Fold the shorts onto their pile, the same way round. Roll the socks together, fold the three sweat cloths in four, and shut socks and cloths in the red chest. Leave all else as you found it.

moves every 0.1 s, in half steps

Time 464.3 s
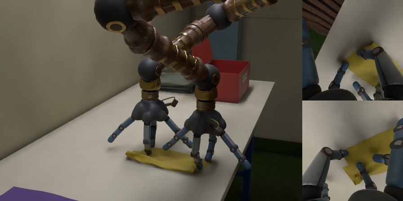C517 R498641586500600500482500402042t500469679i644500659m500531679r355500657e567533654 L542641556500600500447500415040t500529679i646500658m500470679r356500659e480514494

R501504492t500505500m500495500 L498500494
R501502492t500504500m500496500 L498500494t500495500m500505500
R501502492t500503501m500496501 L498500494m500505500
R501502490t500504501m500496501 L498500494t500496500
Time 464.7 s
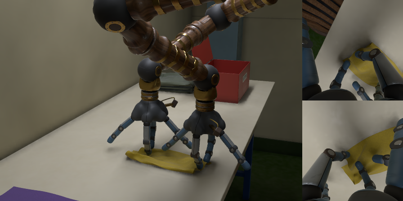C517 R498641585500600500482500402029t500476678i644500659m500525678r355500657e567533653 L541641555500600500447500415026t500523679i646500658m500477679r356500659e480514493

R501502490t500503501m500496501 L499500492t500496500m500505500
R501502490t500504500m500496500 L499500492t500496500m500505500
R501504490t500504500m500496500 L498500494t500496500
R501502492t500504500m500496500 L496500494t500496500m500505500
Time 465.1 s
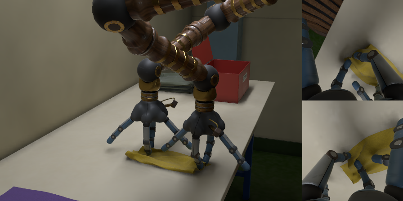C517 R497641583500600500482500402017t500482678i644500659m501518678r355500657e566534652 L540641554500600500447500415016t500518678i646500658m500482679r356500659e479514492

R503502492t500503501m499497501 L496500494t500496500m500505500
R503502490t500504501m499496501 L498500494t500496500
R501502490t500504501m500496501 L499500492t500496500m500505500
R501502492t500504500m500496500 L497500492t500496500m500505500
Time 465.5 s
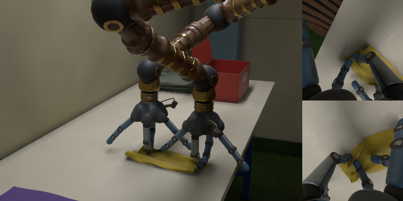C517 R497641582500600500482500402005t500488679i644500659m500513678r355500657e565534652 L540641553500600500447500415006t500513678i646500658m500487679r356500659e479514491

R501502492t500504500m500496500 Lt500496500m500505500
Rt500505500m500496500 Lt500496500m500505500
R502502498m500496501 Lt500496500m500506501
Rt500499500m500495501 Lt500495500m500506502
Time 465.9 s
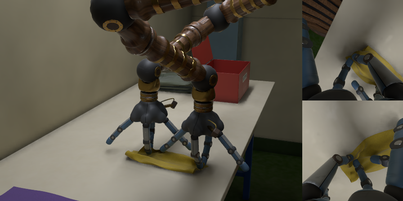C517 R497641581500600500482500402000t500491680i644500659m500510679r355500657e565534651 L539641552500600500447500415000t500511680i646500658m500491680r356500659e479513490

Rt500505497i501500499m500493496r500500501 Lt500493497i499500501m500509495r499500499
R502506498t500516492i498500502m500481488r503500503 Lt500483490i495500504m500521486r502500502
Rt500524486i494500505m500472479r507500506 Lt500474483i493500506m500534477r506500505
Rt500525484i491500507m500468476r508500506 Lt500473483i492500506m500537476r509500507
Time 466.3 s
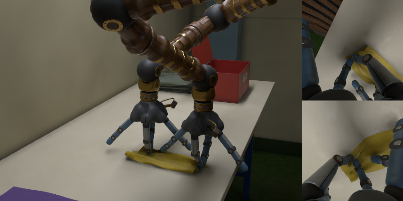C517 R497641581500600500482500402000t500491680i642500661m500509680r357500660e565534651 L539641552500600500447500415000t500510681i642500661m500492681r358500662e479513490

Ri491500507r508500506 Lt500474483i492500506r509500507
Ri493500505r508500506 Li492500506r507500505
Ri497500502r508500505 Li492500505
Rr508500505 Li492500505r501500501
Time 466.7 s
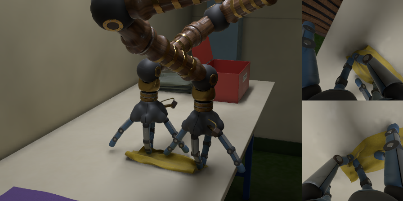C517 R497641581500600500482499402000t500492680i628500671m500509679r367500667e565534651 L539641552500600500447500415000t500512681i633500668m500494681r371500671e479513490

Ri501500499r508500505 Li492500505
R502502496r508500505 L500504496i492500505
R498490494500498500500r508500505 L498498494500498500500i491500505
R495480492r509500504e484484497 L496490494500496500500i492500504
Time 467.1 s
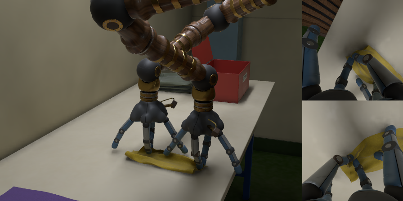C517 R497640581500600499483499401000t500492680i625500674m500509679r376500673e565534651 L539641552500600500447500415000t500512682i623500674m500494681r371500671e479513490

R493472489502496500500i504500497r508500504e482480497 L496484494i494500503
R495470490r506500503e486484497 L497482492500498500500i495500502r501500500
R495470490500496500500 L497482492500496500500
R495470490 L494482494500496500500r501500501
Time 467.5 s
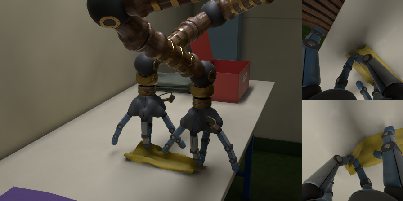C517 R495634579500600500486500401000t500492680i623500675m500509679r384500677e562530651 L538637551500600500450500414000t500512682i616500677m500494681r372500671e477511488

R493472491500496500500 L494484494500496500500r505500503
R491476491500496500500 L495484492e495484492
R487480483500496500500 L493486489500496500500r502500501e495482492
R486484477500496500500 L491490485r502500501
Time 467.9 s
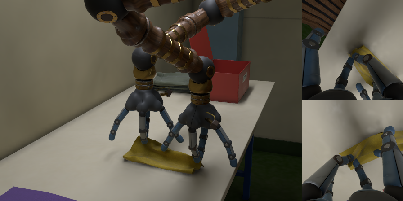C517 R493629577500600500488500401000t500492680i623500675m500509679r384500677e560527651 L536634549500600500452500412000t500512682i615500677m500494681r376500674e476507486

R484486475500496500500 L491490483500496500500
R484488477500496500500 L491490483500496500500r502500501
R484486477500496500500 L491490485500496500500r502500501
R484486477500496500500 L489490485500494500500r502500501
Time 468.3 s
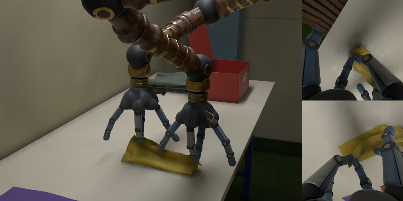C517 R489626572500600500491500400000t500492680i623500675m500509679r384500677e555526647 L534632546500600500455500411000t500512682i615500677m500494681r377500674e475505481

R482488477500494500500 L491490485r502500501
R484488475 L491490485500496500500
R484486475500496502500e476490478 L491490485500494500500r502500501
R486488479500496502500 L493490487
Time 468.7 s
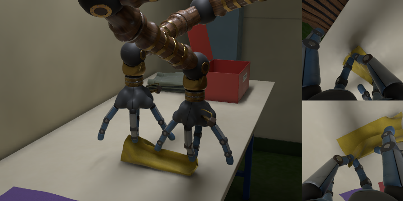C517 R485624567500600500495500400000t500492680i623500675m500509679r384500677e550525643 L531629543500600500458501409000t500512682i615500677m500494681r379500675e474504477

R493492489 L497494492
Lr501500500
R502498500
Lr501500500
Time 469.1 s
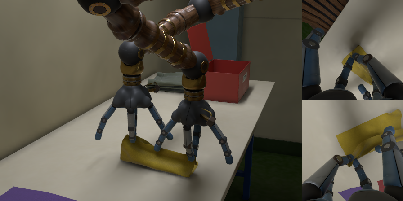C517 R484623565500600500496500400000t500492680i623500675m500509679r384500677e549524642 L531629542500600500459501409000t500512682i615500677m500494681r381500676e474503475

Lr503500501
hold
Lr503500501
hold
R500498498
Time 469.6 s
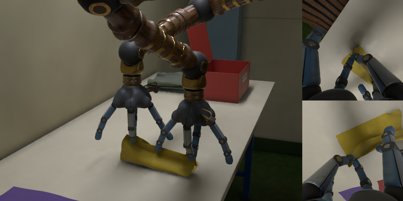C517 R484623565500600500496500400000t500492680i623500675m500509679r384500677e549524642 L531629542500600500459500409000t500512682i615500677m500494681r384500677e474503476

hold
hold
R497504490 L496500496500494500500
R491510481 L491500491500490500500
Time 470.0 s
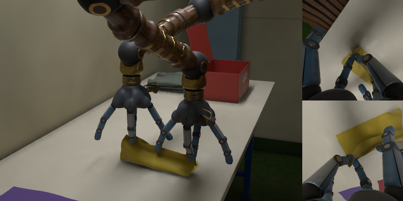C517 R483623564500600499496499400000t500492680i623500675m500509679r384500677e549524641 L530629542500600500460500408000t500512682i615500677m500494681r384500677e474503475

R490512479 L489500489500488500500
R490510479 L491500489500488500500
R490510479 L491500491500490502500
R489510481 L491500491500490502500
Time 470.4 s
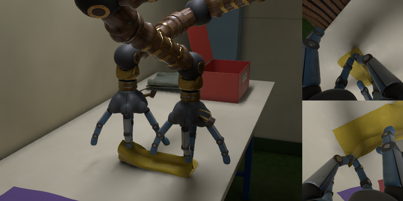C517 R480626560500600500496500400000t500492680i623500675m500509679r384500677e546526636 L527629540500600500468500405000t500512682i615500677m500494681r384500677e473504471

R489510481 L491500491500488500500
R491510483 L491500491500490500500
R498510498496500502500 L496502500496494502500e499498508
R505508512492500501500 L503506508492498501500
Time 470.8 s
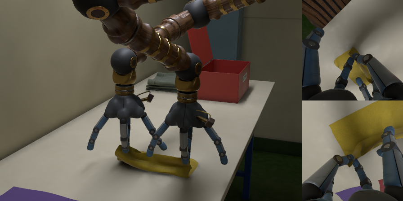C517 R478629557500600499496499400000t500492680i623500675m500509679r384500677e545529633 L525629539500600499475499403000t500512681i615500677m500494681r384500677e473504469

R510508523492500501500 L507506515492500503500
R510508521490500501500e520506522 L507506515492500503500
R511508519490500501500e521508520 L507506513490500503500
R508508521490500501500 L507508513490500503500
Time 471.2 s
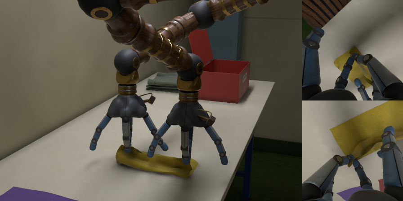C517 R480631561499600492496492400000t500492680i623500675m500509679r384500677e550530639 L526631541498600492476492403000t500512681i615500677m500494681r384500677e474505478

R510512521488500499500 L507512517488500503500
R510514523486500499500 L508514521486500503500
R512516525484500501500 L508514523486500505500
R512516523484500501500 L508514521486500505500e519508562
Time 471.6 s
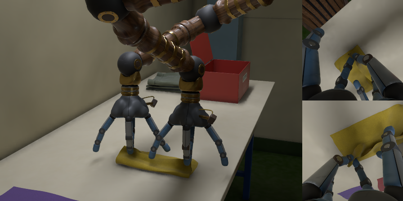C517 R482634566499598481496481402000t500492680i623500675m500509679r384500677e558535645 L527634545495598482476481405000t500512681i615500677m500494681r384500677e478508489

R512514523484500501500 L510516521486500505500
R512514521484500501500 L510516521486500505500
R510516523484500501500 L510516521486500505500
R510514521486500501500 L509512519486500505500
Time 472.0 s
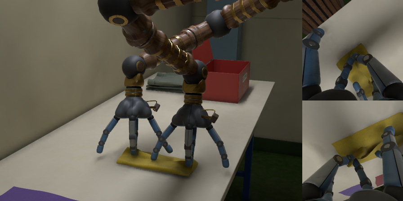C517 R484638571499595469496469405000t500492680i623500675m500509679r384500677e567540649 L529638550492595471477470408000t500512681i615500677m500494681r384500677e483511503

R507508513492500501500 L507508511
hold
R500498496 L500498496500500500500
hold
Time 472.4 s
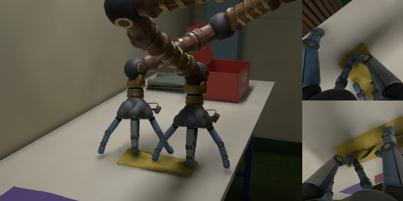C517 R485639573498594465496465406000t500492680i623500675m500509679r384500677e570542650 L530639551491594467477466409000t500512681i615500677m500494681r384500677e485513506

L500498498
hold
hold
hold
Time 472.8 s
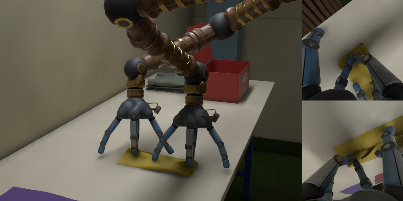C517 R485639573498594466496466406000t500492680i623500675m500509679r384500677e570542650 L530639552491594467477466409000t500512681i615500677m500494681r384500677e485513507

L502498498
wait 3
R504494502t500523485i509500494m500469477 L502494500
R506490506t500515489m500479484r492500496 L504490504t500482487i508500496m500523483r492500496
R505488508t500498496i516500489m500499494r483500491e500490506 L505488508t500499494i517500491m500500494r480500489
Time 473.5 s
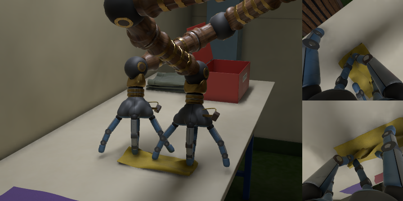C517 R485638574498594466496466406000t500492680i625500673m500509679r383500677e571542651 L530638552491594467477466409000t500512681i616500677m500494681r383500676e485513507

R505488508t500484501i522500483m500513499r477500486 L507488511t500510497i527500483m500483499r478500487
R509484515t500485500i519500485m500515500r480500486 L509484515t500513499i520500487m500482498r480500486
R511482519t500485501i510500491m500516503r485500488 L511482519t500514501i516500488m500480500r486500489
R507486513t500495500i505500496m500508502r490500492 L507488513t500505501m500491500
